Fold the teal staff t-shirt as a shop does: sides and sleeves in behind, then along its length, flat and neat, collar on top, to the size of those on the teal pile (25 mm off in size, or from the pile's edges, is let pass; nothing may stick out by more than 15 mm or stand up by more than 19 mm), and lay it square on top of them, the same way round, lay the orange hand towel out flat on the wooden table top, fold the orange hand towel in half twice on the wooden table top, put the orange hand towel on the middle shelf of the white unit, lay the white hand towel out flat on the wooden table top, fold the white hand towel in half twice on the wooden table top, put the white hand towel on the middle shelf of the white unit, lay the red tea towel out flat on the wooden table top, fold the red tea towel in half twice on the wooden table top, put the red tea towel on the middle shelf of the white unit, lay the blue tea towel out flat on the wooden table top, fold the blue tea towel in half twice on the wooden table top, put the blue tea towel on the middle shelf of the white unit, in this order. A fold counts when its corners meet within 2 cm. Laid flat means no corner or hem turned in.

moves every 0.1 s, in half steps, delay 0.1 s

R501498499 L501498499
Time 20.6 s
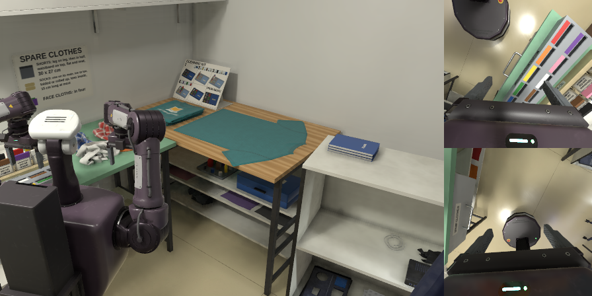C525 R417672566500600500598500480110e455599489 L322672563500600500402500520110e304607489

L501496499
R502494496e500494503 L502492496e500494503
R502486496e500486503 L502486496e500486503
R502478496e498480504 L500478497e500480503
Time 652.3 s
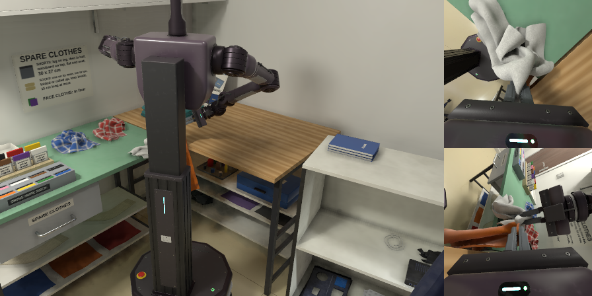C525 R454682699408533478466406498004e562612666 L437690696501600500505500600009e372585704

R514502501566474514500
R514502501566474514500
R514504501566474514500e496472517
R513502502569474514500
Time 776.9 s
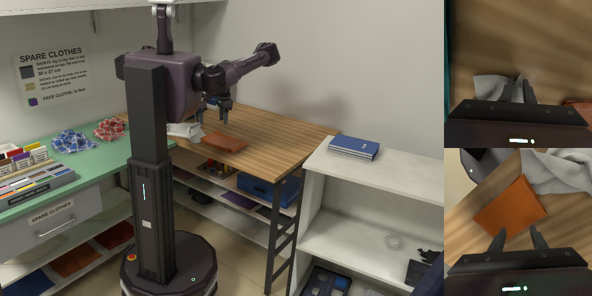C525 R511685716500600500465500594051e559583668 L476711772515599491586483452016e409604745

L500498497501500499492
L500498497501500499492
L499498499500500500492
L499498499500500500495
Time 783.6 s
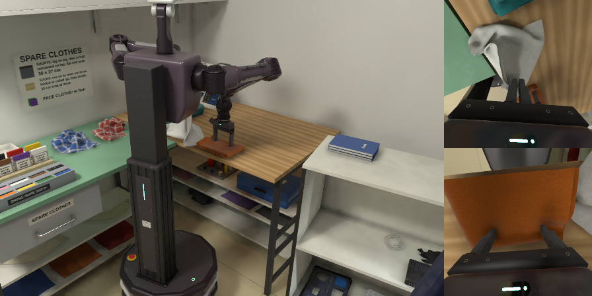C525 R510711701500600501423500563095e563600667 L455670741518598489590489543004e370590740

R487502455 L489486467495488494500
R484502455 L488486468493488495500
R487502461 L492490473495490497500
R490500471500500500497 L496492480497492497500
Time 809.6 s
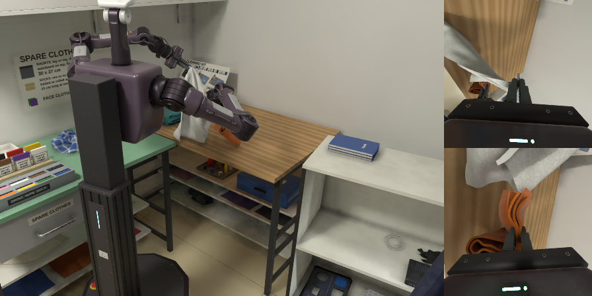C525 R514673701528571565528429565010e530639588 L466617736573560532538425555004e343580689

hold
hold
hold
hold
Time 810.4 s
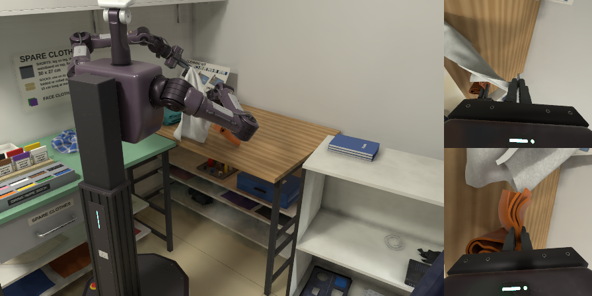C525 R514673701528571565528429565010e530639588 L466617736573560532538425555004e343580689

hold
hold
hold
hold
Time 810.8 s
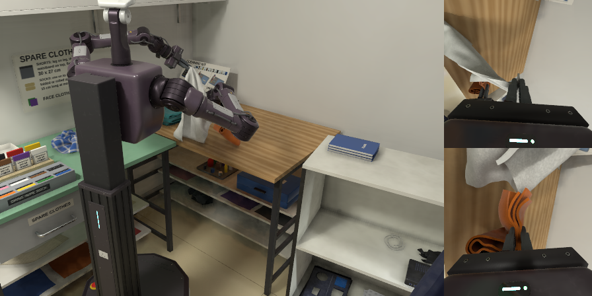C525 R514673701528571565528429565010e530639588 L466617736573560532538425555004e343580689

hold
hold
hold
hold
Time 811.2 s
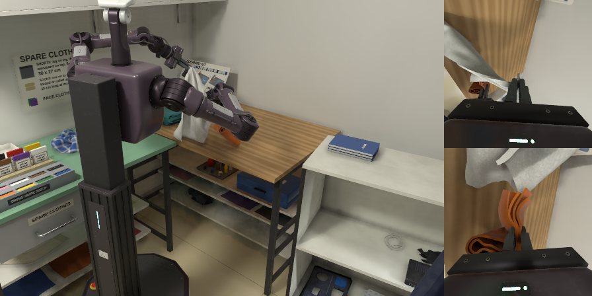C525 R514673701528571565528429565010e530639588 L466617736573560532538425555004e343580689

hold
R513498491499502501500 L509498492
R528498483 L521498484
R541500474500502500500 L534500475
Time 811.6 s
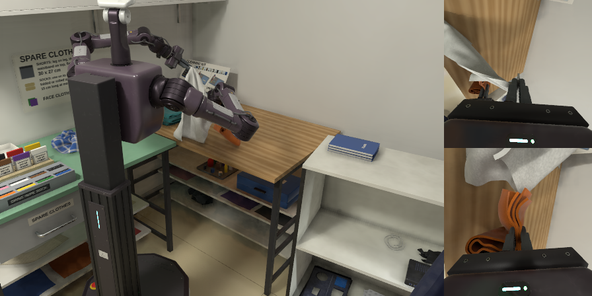C525 R517673700528571564528430565010e531638586 L468617735573560532538425555004e345579690

R549500470500504500500 L540500470
R546500470 L536500471
R534500475500502500500 L525500477500500500500
R519500483500504500500 L515502484
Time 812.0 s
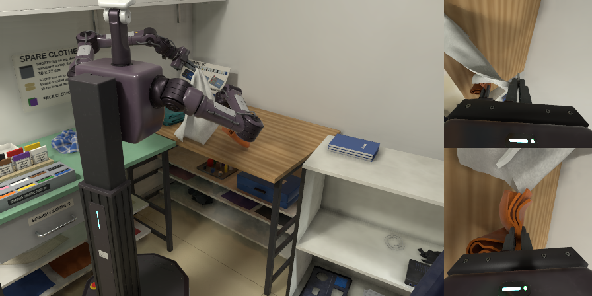C525 R527674694530571564529429564010e534635578 L476618730573561532538426555004e351579691

R509502489500504500500 L505504490500502500500
R498508491504502499500 L496508496499502501500
R486512494507500496500 L487512498
R476518492509500495500 L479516497499500501500
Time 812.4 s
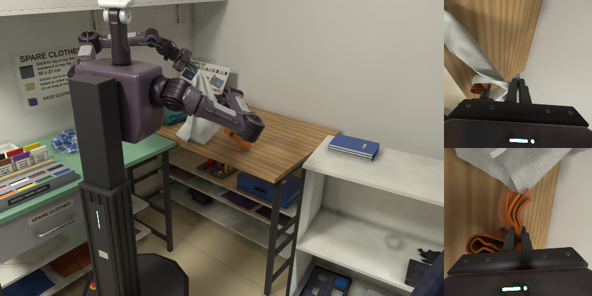C525 R527676693531568566529427562010e534634574 L476620729573561531539426555004e352579691

R467522490509500495500 L473522497499500501500e483508499
R462528488510500496500 L467526499499500501500e482506497
R460530488510500496500 L466528498499500501500
R460532488510500496500 L463530498497500503500
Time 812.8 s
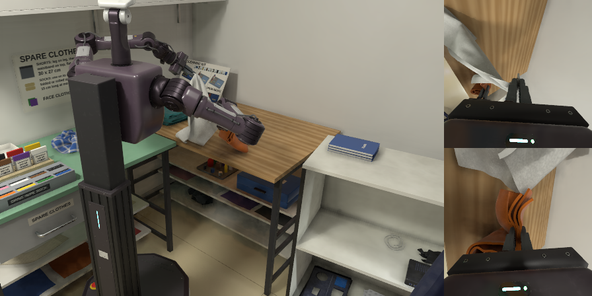C525 R518683690534562571526422556010e534635570 L469627728572563530540428557004e346581690

R460532488510500496500 L465532496
R461530489510500496500 L468532497496500501500
R464528489512502495500 L469530495
R468526491513502494500 L469530495497500503500
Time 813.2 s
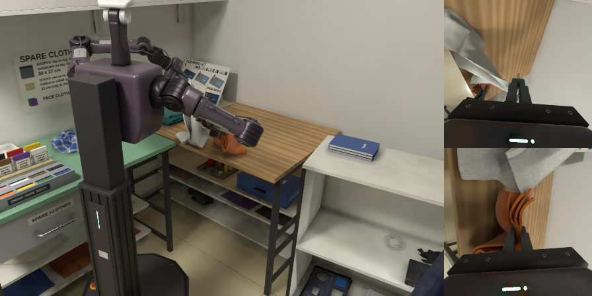C525 R510690688536556575524417551010e533638569 L462634728571564529540430559004e340585690

R472526490515500492500 L468530494496500504500
R472526490517500493500 L469530492496500504500
R472526490517502493500 L471532491496502504500
R472526490517502493500 L471534494496502504500
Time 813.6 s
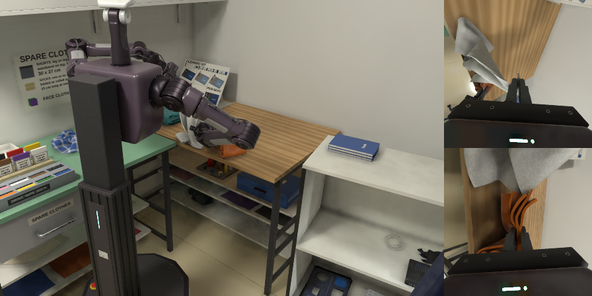C525 R504697686538545580520411541010e530643573 L456641727569567526542433561004e336588688

R472526490517502493500 L471534494496500504500
R475526490517500493500 L472534493496500504500
R476526492516500491500 L473536494496500504500e489506497
R479524492515502492500 L475536496493500504500
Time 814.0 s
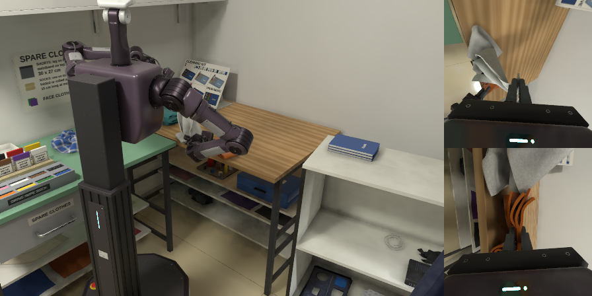C525 R499703684541534585514406531010e523651577 L450649726567570524544436563004e332590687

R482524492516502494500 L477534499493500504500
R483524493517500493500 L477538499494500505500
R485522492517500493500 L479536500494500505500
R489516494513500494500 L483528499493500504500
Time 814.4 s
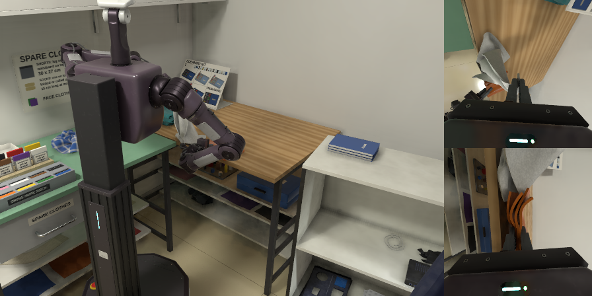C525 R496708683542523588510403520010e516658580 L446657726565573520546441566004e330593687

R492512494509500495500 L487520498
R496504496507500496500 L495510497499500501500
hold
L500498497
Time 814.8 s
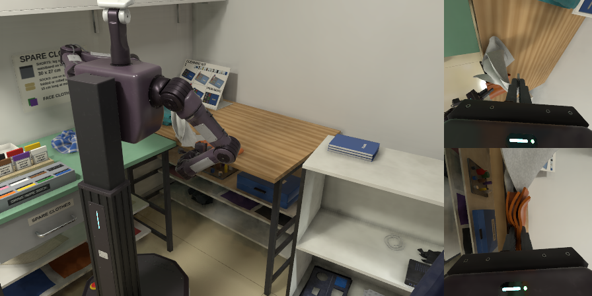C525 R494709683543517589507402516010e513660580 L444660727564574519546442567004e330594687

hold
hold
hold
R501498499 L500498497
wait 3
L500498497
hold
hold
